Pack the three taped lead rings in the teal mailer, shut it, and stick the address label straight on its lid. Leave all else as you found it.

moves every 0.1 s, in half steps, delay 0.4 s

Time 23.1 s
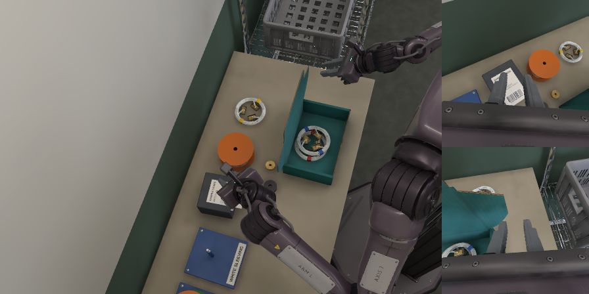C565 R537822449429563530539500592026e660761462 L460803355456573553577500564025e541775266

hold
hold
hold
hold
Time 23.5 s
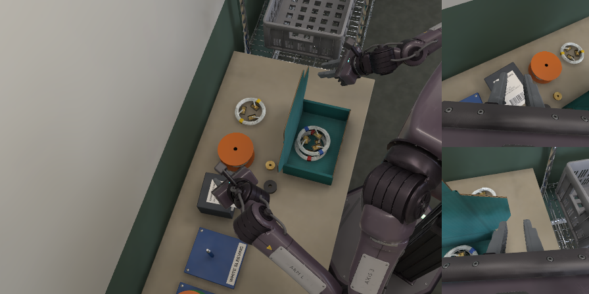C565 R537821449429563531540500592026e658760459 L459803356456572553577500563025e536775264

hold
hold
hold
R502500499 L502500499
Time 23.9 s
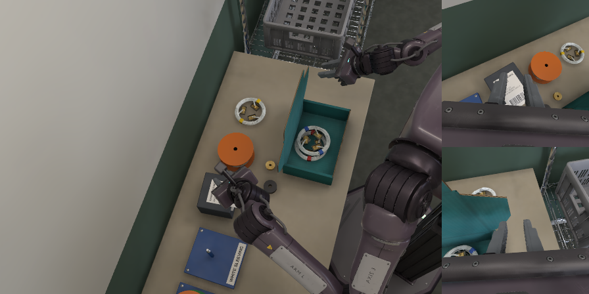C565 R536821449429563531540500592026e657761459 L458803355456573553577500564025e536775264

R500510500e498512501 L502510499e497510502
R502526499e498528501 L502526499e497528502
R502540499e499542498 L502540499e498540501
R502548499e498546497 L502548499e503544501
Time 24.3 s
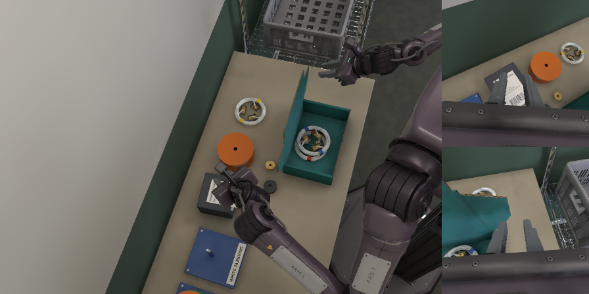C565 R537821449429563531540500592026e657761459 L459803355456572553577500564025e536775264

R502548499e497544499 L502546499e503542501
R502542499e497542499 L502542499e500540500
R502536499e500540500 L503536501e497540502
R502530499e501538502 L503530501e494538501
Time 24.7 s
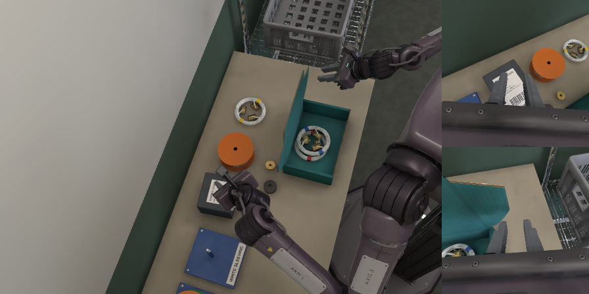C565 R536829449429563531540500592026e657766459 L458810355456573553577500564025e536780264

R502520499e502530503 L502520499e491532501
hold
hold
hold
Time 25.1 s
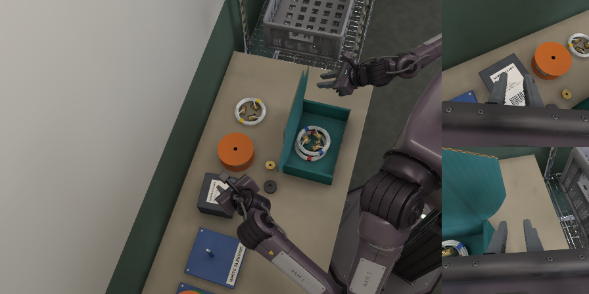C565 R536838449429563531540500592026e657776459 L459820356456572553577500564025e537789264

R503502498
hold
R502496503500500500497
R500484512501502502500
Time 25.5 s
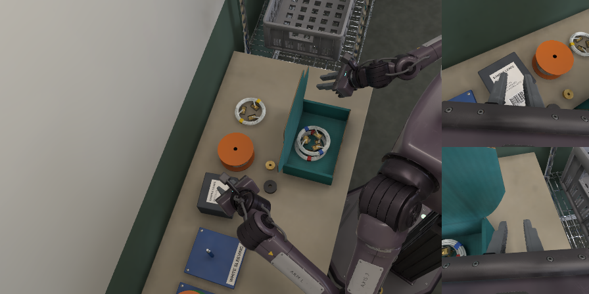C565 R536840449429563531540500592026e657779459 L458821355456572553577500564025e536793264

R498466524502506503500
R496444541500510504500
R493428555501512506500
R489420562501514506500
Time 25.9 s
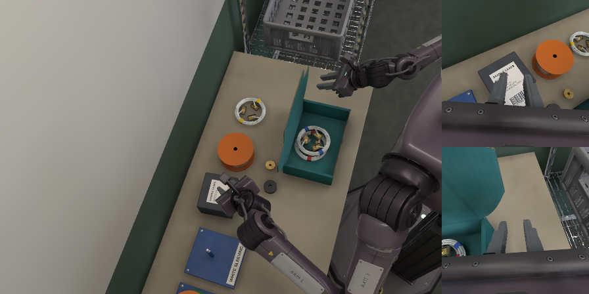C565 R536839449429563531540500592026e657779459 L458822355456573553577500564025e536793264

R483418563501514506500
R473418562501512506500
R462428554500510507500
R448450537496504505500
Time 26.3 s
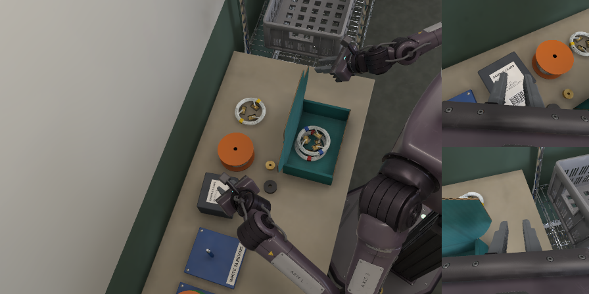C565 R534826459429560537547501588023e658773462 L458822355456572553577500564025e536793264

R430476519492496502500
R414498499489490502500
R404512482491484501500
R400516467492476498500
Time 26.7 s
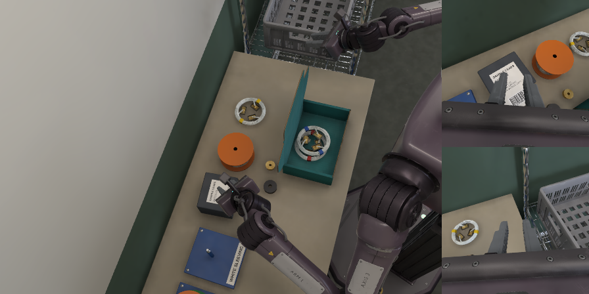C565 R527810472429556543554504584023e655771465 L459822355456572553577500564025e536793264

R402510462495472496500
R406494457500466496500
R412482456504458495500
R427480457510452497500
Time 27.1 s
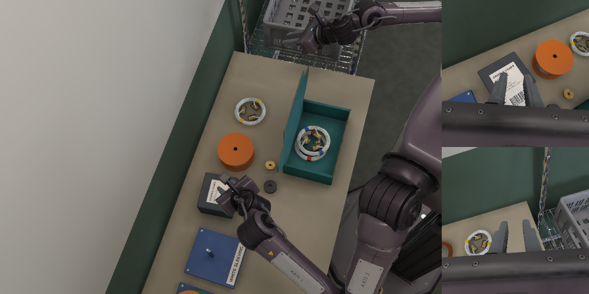C565 R507810471426559532546510588023e637782465 L458822356456573553577500564025e536793264

R446494459513452499500
R468522468512458500500
R485554474507464500500
R495582480504470502500
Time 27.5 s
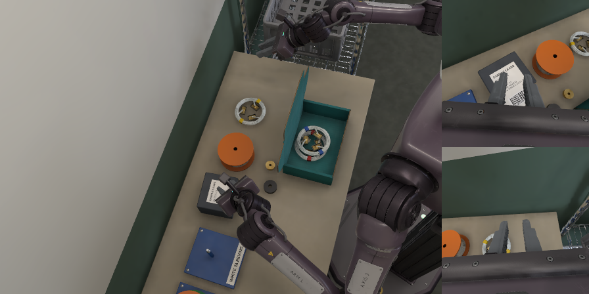C565 R485809462422562511519508598023e616785464 L458822355456573553577500564025e536793264

R497598483502474503500e493526481
R497602483499476503500
R494598485499480503500
R489590488498486501500
